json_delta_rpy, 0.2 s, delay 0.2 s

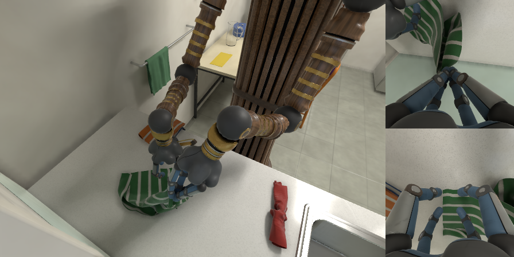R 654 -98 964, 1 0 -100, 100 5 1, 60, tips 0 -39 179, 40 0 179, 0 40 179, -40 0 179. L 769 66 1133, 51 -24 -83, -60 59 -54, 3, tips 0 8 183, 9 -1 183, -1 -14 183, -8 -2 183. Camera 936 250 1701, -53 -40 -75, -61 79 0

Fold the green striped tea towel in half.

{"right": {"position": {"x": 0.2, "y": 4.5, "z": -3.6}, "grip": 0.29}, "left": {"grip": 0.00}}
